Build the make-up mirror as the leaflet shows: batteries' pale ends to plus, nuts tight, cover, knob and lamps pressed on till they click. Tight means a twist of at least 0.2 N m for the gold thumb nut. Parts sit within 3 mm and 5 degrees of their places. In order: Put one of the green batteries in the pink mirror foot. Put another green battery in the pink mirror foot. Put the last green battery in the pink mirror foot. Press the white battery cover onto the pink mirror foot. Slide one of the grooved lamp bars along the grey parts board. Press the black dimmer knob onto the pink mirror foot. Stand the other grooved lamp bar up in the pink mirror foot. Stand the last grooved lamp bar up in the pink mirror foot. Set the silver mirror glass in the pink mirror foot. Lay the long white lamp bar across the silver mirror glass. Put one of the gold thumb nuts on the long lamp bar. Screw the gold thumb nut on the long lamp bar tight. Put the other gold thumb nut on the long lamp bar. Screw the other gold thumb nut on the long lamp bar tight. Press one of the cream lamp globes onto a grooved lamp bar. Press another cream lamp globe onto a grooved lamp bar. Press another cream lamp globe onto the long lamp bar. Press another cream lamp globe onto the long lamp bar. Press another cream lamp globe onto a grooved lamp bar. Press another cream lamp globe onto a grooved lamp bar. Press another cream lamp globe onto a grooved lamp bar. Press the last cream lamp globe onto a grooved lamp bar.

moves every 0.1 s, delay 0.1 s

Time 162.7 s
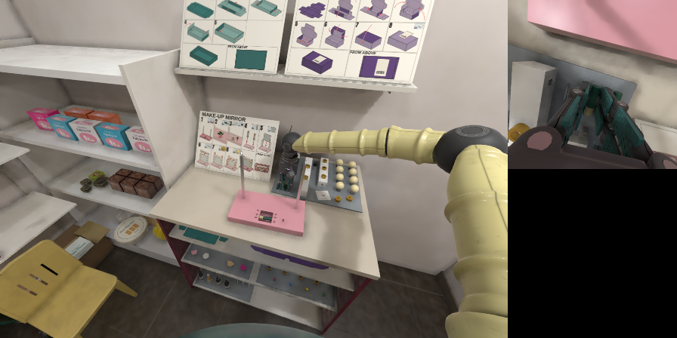C539 R536661421499600499405500530021e618562345

R500499500
hold
R500499500500500500495
hold
hold
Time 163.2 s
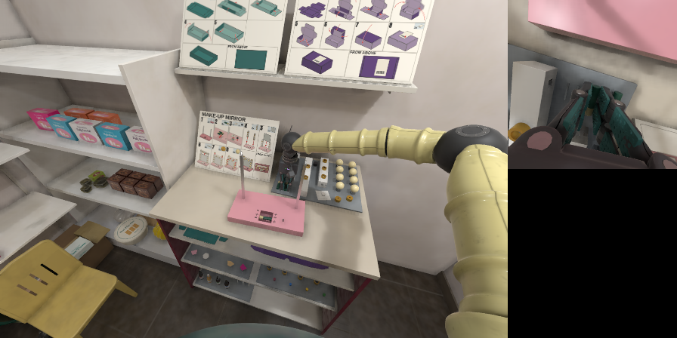C539 R536661421500600499404500529013e618562345

R500488500
R499477500500501500500e504491496
R498476498500508500500e503491497
R497485495500515499500
